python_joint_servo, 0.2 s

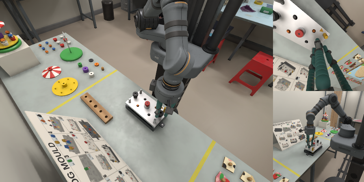R joints 67 -120 40 96 -13 50 141, 363 173 99, 1 0 -100, -98 19 -1, 34. Torso joints 766. Base. Camera 694 293 657, -48 -41 -78, -67 74 3
arm.servo_j([1.177, -2.097, 0.702, 1.681, -0.235, 0.875, 2.458])
arm.gripper.move(0.034)
torso.move(0.766)
base.move(0.000, 0.000, 0.000)

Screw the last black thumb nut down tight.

arm.servo_j([1.113, -2.047, 0.674, 1.744, -0.226, 0.827, 2.026])
